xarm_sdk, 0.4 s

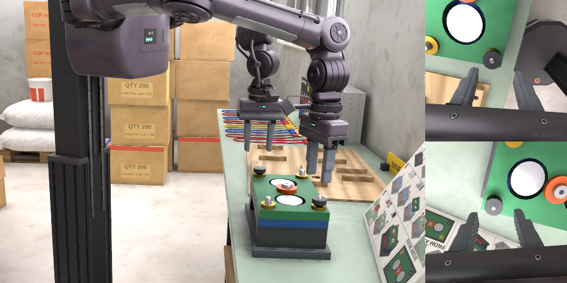R 610 -173 188, 0 0 -100, -64 77 0, 46. L 441 -20 188, 0 0 -100, -90 -43 0, 46. Base. Camera 691 -1115 491, -31 92 -26, 94 33 3
right.set_servo_cartesian([610.3, -173.3, 188.0, -180.0, 0.2, -140.1])
right.set_gripper_position(356)
left.set_servo_cartesian([440.8, -20.4, 188.0, -180.0, 0.0, -64.7])
left.set_gripper_position(353)
base.move(0.0, 0.0, 0.0)

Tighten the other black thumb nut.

right.set_servo_cartesian([574.9, -174.1, 230.0, -180.1, -0.1, -140.2])
left.set_servo_cartesian([405.4, -20.5, 231.1, -180.0, 0.2, -64.7])
base.move(0.1, 0.0, 0.0)
